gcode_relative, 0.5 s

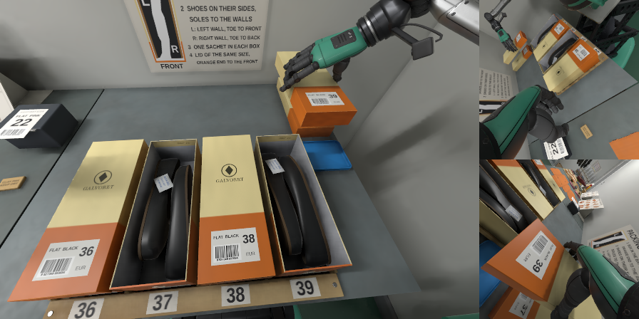R 584 -233 152, 25 2 -97, 0 100 2, 96, tips -3 -14 118, 25 130 110, 3 112 120, -15 112 117, -28 118 91. L 369 467 262, 12 28 -95, -8 96 27, 30, tips 15 -24 124, 21 -69 125, 4 -69 125, -12 -70 121, -28 -72 109. Base. Head -5 41. Camera 175 -7 409, 60 -6 -80, -8 -100 2

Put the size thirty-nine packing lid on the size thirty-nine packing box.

T1 G91 G1 X-126.3 Y55.3 Z12.5 A2.9 B-1.3 C0.7 S96.0
T2 G91 G1 X0.0 Y0.0 Z0.0 A0.0 B0.0 C0.0 S30.3
